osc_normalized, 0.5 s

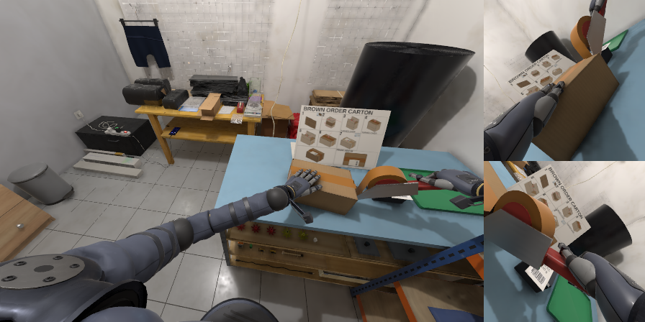R 646 -501 941, 31 -16 -94, 92 31 25, 0, tips 66 96 79, 21 44 80, 5 42 76, -12 40 69, -28 43 67. L 583 -99 836, 38 -23 -90, -77 46 -44, 30, tips 55 -104 74, 27 -144 96, 4 -154 101, -18 -145 97, -40 -123 85. Base. Head 17 43. Camera 128 23 1397, 70 22 -68, 30 -96 0

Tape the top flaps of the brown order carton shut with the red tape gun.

[-0.008, -0.175, 0.397, -0.463, 0.017, 0.009, 1.00, 0.000, 0.000, 0.000, 0.000, 0.000, 0.000, 0.000, 0.000, 0.000, 0.000, 0.000, 0.000, 0.000, 0.000, 0.000, 0.000, 0.000, 0.000, 0.000, 0.000, 0.000, 0.68, 0.000, 0.000, 0.000, -0.002, -0.002, -0.006, -0.003, 0.000, -0.001, 0.000, 0.000, 0.000, 0.000, 0.000, 0.000, 0.000, 0.000, 0.002, 0.000, 0.000]
